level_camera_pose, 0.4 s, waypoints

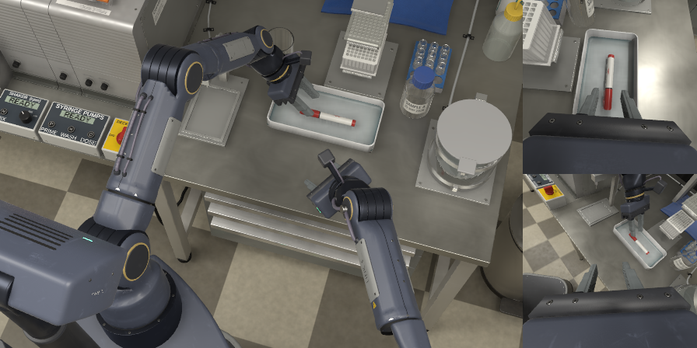R 87 1338 643, -30 72 62, 76 -21 61, 46. L 80 1496 909, 58 80 -17, -29 0 -96, 40. Camera 2263, -2 90 44, 100 2 0
R522834411470572562576479561046 L520874477558580483471500404040

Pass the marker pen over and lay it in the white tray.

R522834411470572562577479561046 L510855474558580483471500404040
